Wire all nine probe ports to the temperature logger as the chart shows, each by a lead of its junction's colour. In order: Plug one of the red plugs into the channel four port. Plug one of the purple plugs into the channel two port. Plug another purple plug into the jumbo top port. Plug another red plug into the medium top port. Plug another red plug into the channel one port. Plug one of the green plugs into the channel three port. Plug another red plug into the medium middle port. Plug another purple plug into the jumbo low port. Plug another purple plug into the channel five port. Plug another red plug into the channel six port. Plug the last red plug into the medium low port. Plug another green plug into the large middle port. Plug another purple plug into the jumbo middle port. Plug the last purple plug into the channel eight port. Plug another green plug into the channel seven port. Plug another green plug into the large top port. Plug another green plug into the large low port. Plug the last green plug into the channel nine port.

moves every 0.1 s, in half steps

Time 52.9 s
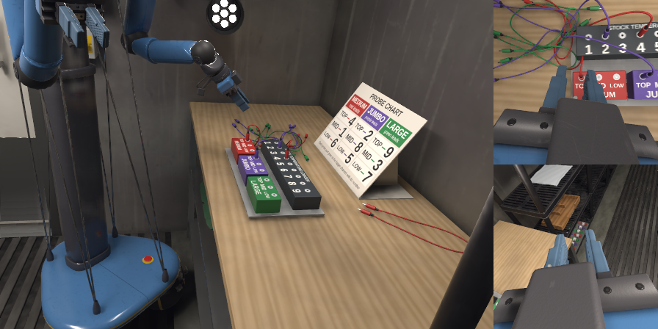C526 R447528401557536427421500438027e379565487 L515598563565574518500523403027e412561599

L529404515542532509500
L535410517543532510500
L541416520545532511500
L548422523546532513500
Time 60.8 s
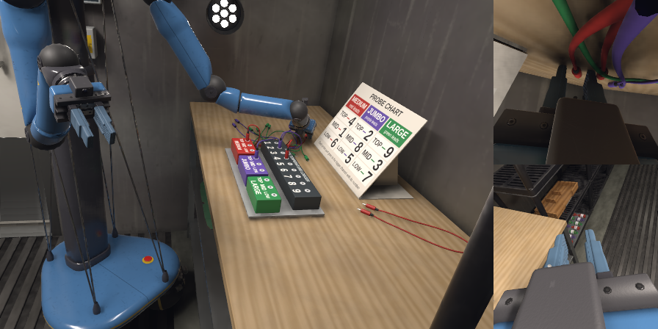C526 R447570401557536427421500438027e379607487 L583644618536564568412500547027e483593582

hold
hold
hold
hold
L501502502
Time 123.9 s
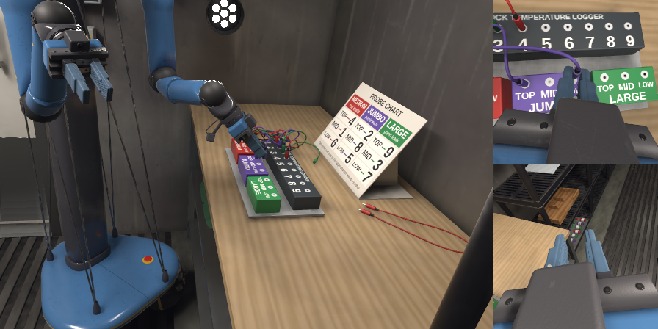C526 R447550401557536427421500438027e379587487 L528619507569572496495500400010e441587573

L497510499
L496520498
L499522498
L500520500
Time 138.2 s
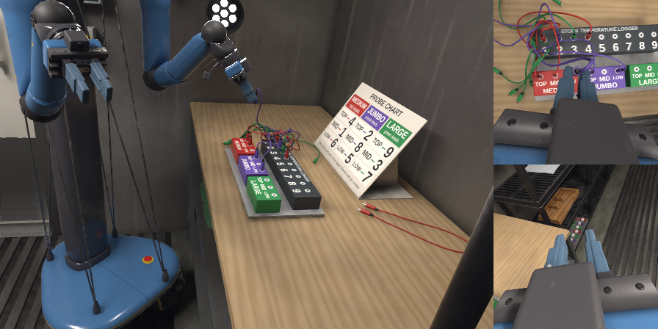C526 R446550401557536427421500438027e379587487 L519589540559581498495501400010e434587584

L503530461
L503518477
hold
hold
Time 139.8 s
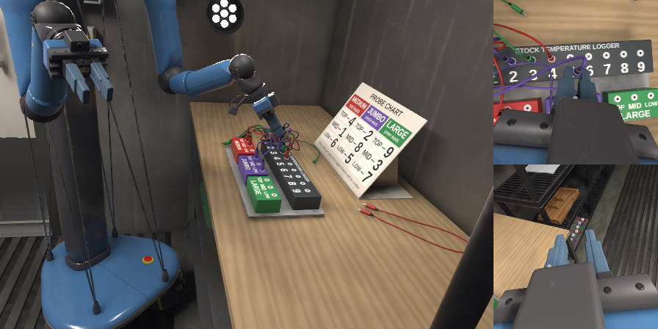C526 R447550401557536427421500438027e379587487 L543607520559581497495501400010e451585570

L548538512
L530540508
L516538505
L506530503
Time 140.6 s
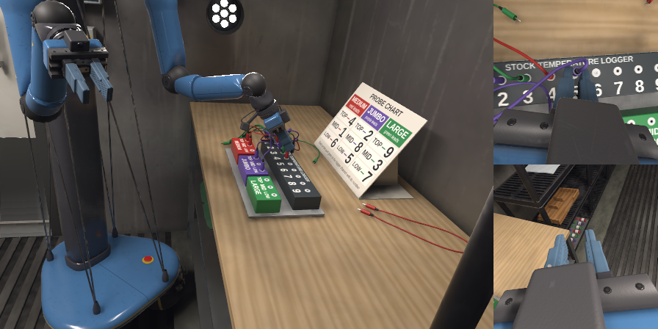C526 R447550401557536427421500438027e379587487 L551619522559581497494501400010e453584570

hold
hold
hold
L499508498
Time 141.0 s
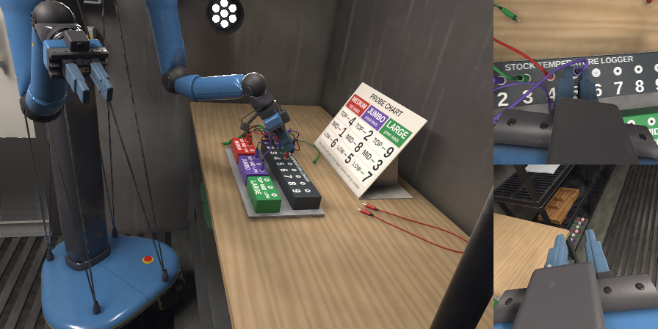C526 R447550401557536427421500438027e379587487 L551619522559581497494501400010e453584570

L499518498
L500522500
L500520500
L500518500
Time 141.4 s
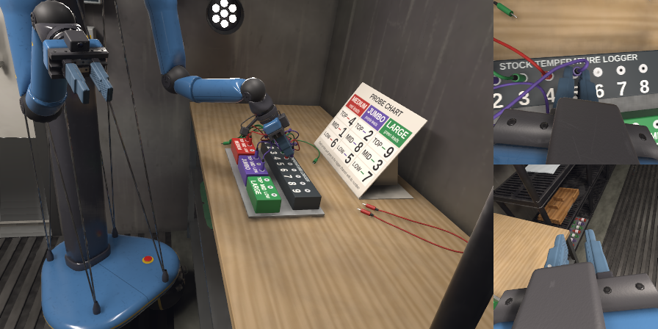C526 R447550401557536427421500438027e379587487 L551623521559581497494501400010e453585570

L500516500
L500512500
L500510500
hold
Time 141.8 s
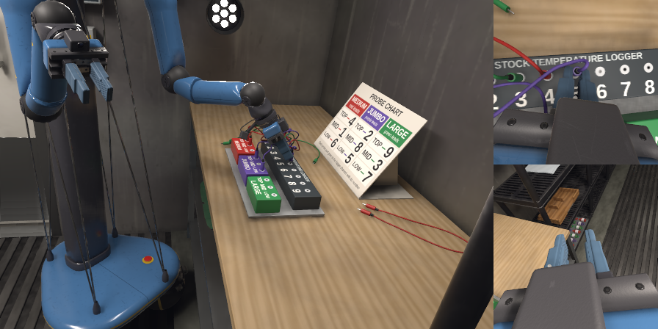C526 R447550401557536427421500438027e379587487 L551626521559581497494501400010e452585570

L500504500
hold
hold
L500508500
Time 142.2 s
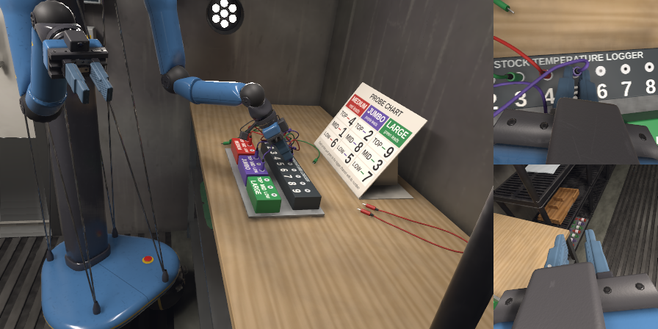C526 R446550401557536427421500438027e379587487 L551627521559581497494501400010e452585570

L498518501501500502500
L498526504503500505500
L494530506504500507500
L492532507502500508500
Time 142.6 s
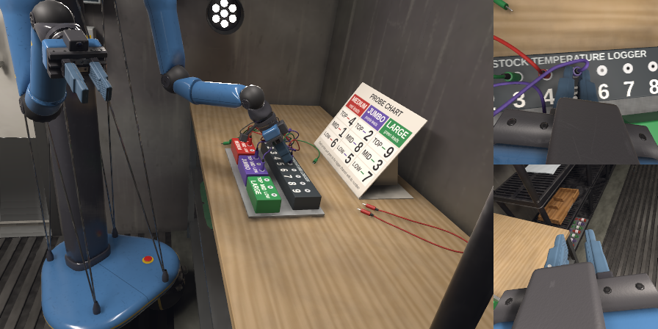C526 R446550401557536427421500438027e379587487 L551629521559581498494501400010e452585570

L492530507503500510500
hold
L494524506
L498514504500498504500
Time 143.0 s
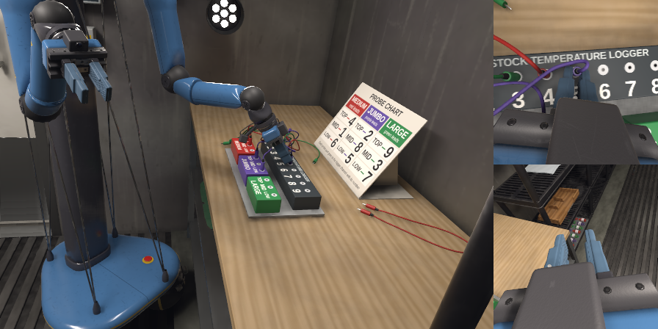C526 R446550401557536427421500438027e379587487 L551629521558581498494501400010e453585570

L500504500500498500500
L500502500500500500500
hold
hold
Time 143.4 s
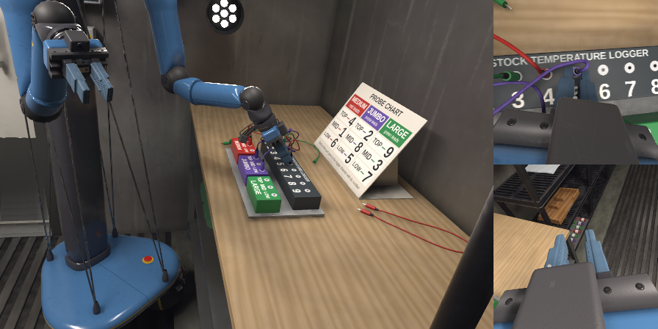C526 R447550401557536427421500438027e379587487 L551629521559581498494501400010e452585570

L500502500500500500517
hold
hold
hold
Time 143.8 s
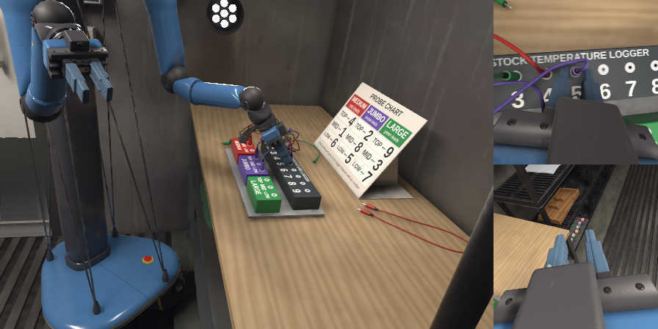C526 R446550401557536427421500438027e379587487 L551630521559581498494501400020e452585570

hold
hold
L498494501
L487480501
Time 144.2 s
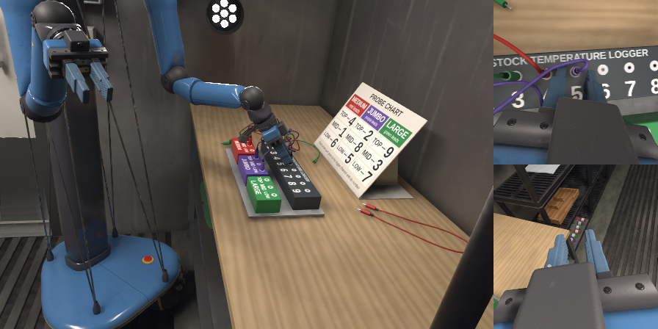C526 R447550401557536427421500438027e379587487 L550629521559581498494501400027e452585570

L476464502
L479452503
L488444502504504500500
L490436506514518501500
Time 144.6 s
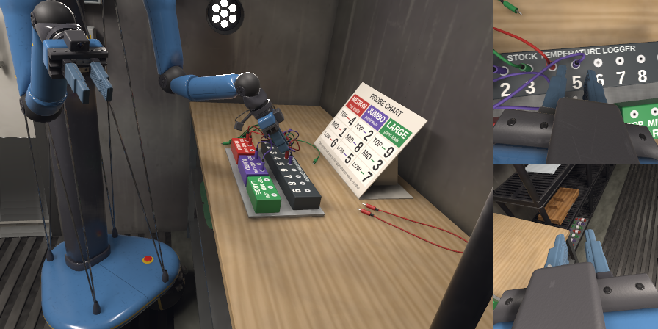C526 R446550401557536427421500438027e379587487 L546617522559581498491504400027e450585571

L487430510524530502500
L482432517531536503500
L478436522536540503500
L475444528538544502500
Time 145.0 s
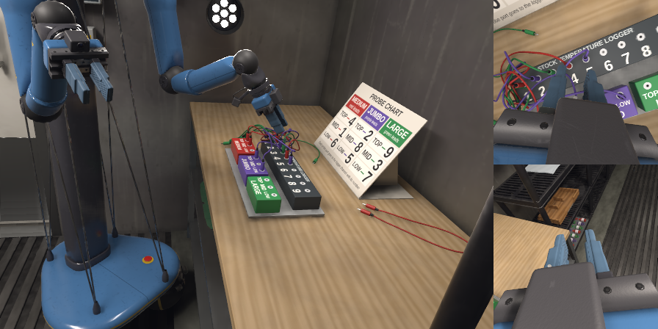C526 R447550401557536427421500438027e379587487 L542603526557582501463526411027e450585571

L470452533539546503500
L468462537540546505500
L467468539540548505500
L464474541538548506500
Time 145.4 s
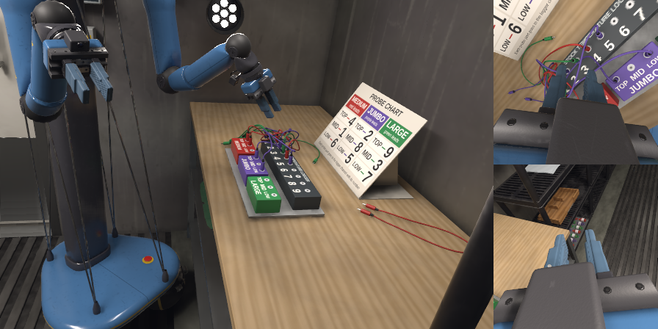C526 R447550401557536427421500438027e379587487 L535594534556583504434547441027e448586573

L462480542538548506500
L463486544540550505500
L463490544539550508500
L461494545540550510500
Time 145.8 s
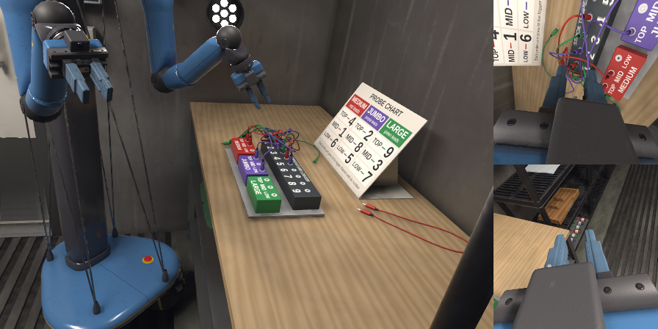C526 R447550401557536427421500438027e379587487 L527592543554584507419554479027e442587578

L461498545539552508500
L461506545537552509500
L461512545538550511500
L463516544538550511500
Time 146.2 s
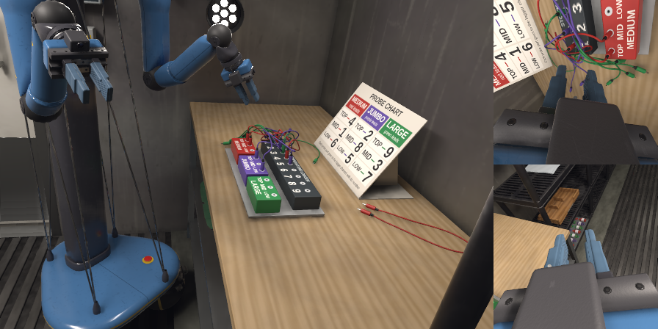C526 R447550401557536427421500438027e379587487 L519593553552585511416548528027e434587584

L464522541536550512500
L464532539534550511500
L464538539534550511500
L468544537532548512500
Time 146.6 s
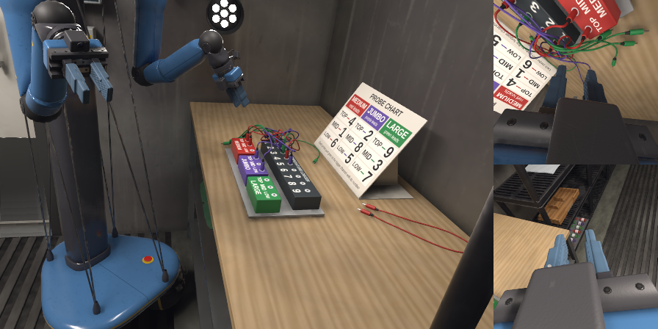C526 R447550401557536427421500438027e379587487 L511599562550586514432528568027e422586591

L470550533530544513500
L475554528527540510500
L480554525523536508500
L483550519518528508500
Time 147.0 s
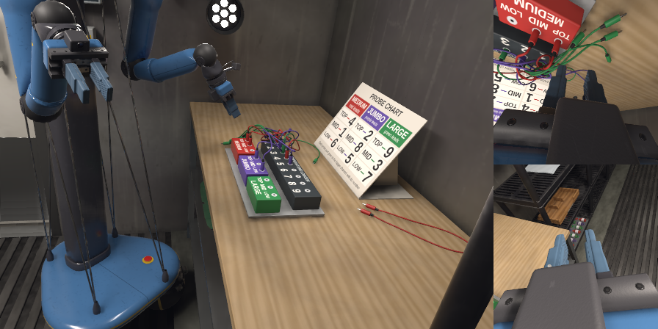C526 R447550401557536427421500438027e379587487 L505612569547586517458505591027e411583597

L487540514513520506500
L493522508506510503500
hold
hold
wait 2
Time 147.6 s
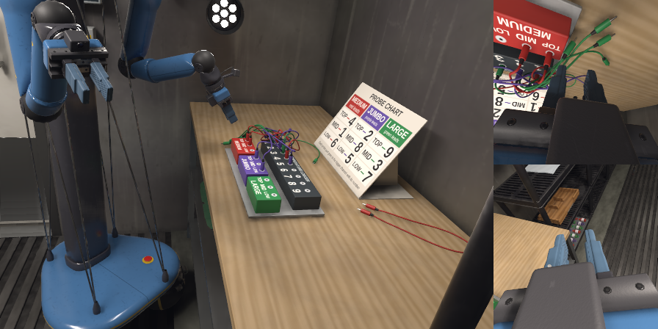C526 R447550401557536427421500438027e379587487 L504616570547587518464500593027e408582598

L501484497
L504468495499500498500
L512454489496500493500
L524442482491500489500
